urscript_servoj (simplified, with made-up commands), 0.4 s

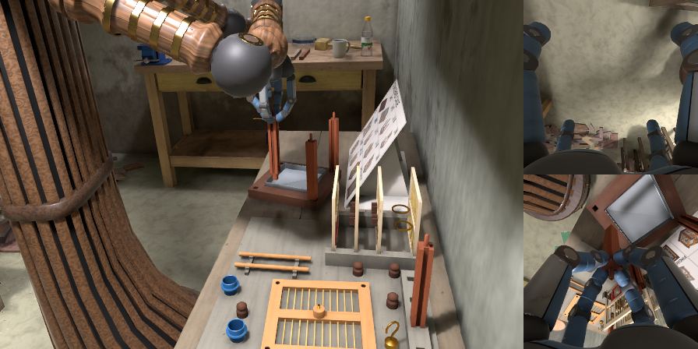R joints 19 65 -90 113 67 -100 109, 501 75 268, -1 -1 -100, 96 -29 -1, 16, tips 0 -17 178, 18 0 178, 0 18 178, -17 1 178. L joints 42 57 70 53 -52 -84 41, 366 939 105, 0 0 -100, 67 -74 0, 195, tips 0 110 179, 110 0 179, 0 -110 179, -110 0 179. Torso joints 492. Camera 584 -1123 673, -9 89 -44, 100 7 -7
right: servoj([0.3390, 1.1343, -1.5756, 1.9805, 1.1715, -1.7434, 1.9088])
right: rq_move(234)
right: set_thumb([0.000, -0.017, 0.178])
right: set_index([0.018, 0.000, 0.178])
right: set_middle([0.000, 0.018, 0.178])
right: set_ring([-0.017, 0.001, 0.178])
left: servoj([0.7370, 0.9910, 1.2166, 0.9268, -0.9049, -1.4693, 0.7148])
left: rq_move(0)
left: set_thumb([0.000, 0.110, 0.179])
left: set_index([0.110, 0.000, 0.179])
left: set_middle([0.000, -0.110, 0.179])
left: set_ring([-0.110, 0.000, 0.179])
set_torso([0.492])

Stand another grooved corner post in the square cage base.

right: servoj([0.1056, 1.1467, -1.5086, 1.7942, 1.1697, -1.7187, 1.9767])
right: rq_move(254)
right: set_thumb([0.000, 0.011, 0.158])
right: set_index([-0.023, 0.000, 0.145])
right: set_middle([0.001, -0.023, 0.145])
right: set_ring([0.024, -0.002, 0.145])
left: servoj([0.7362, 0.9909, 1.2168, 0.9281, -0.9049, -1.4706, 0.7143])
